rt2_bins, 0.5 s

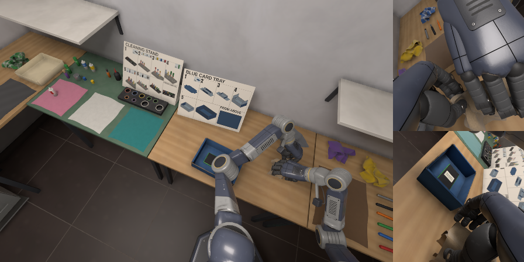R 459 21 172, 17 4 -98, 5 100 4, 46, tips 15 16 125, 21 77 125, 4 77 125, -12 77 121, -28 80 109. L 541 15 180, -10 0 -100, 6 100 0, 0, tips 17 -45 121, 21 -59 125, 5 -58 124, -12 -54 122, -28 -56 109. Base. Camera 61 334 1004, 48 15 -86, 37 -93 5

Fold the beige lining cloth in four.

0 128 125 134 124 102 128 79 128 117 128 128 139 128 128 139 128 128 139 128 128 135 128 128 128 128 128 128 128 255 128 128 128 128 128 128 128 128 128 128 128 128 128 128 128 128 128 128
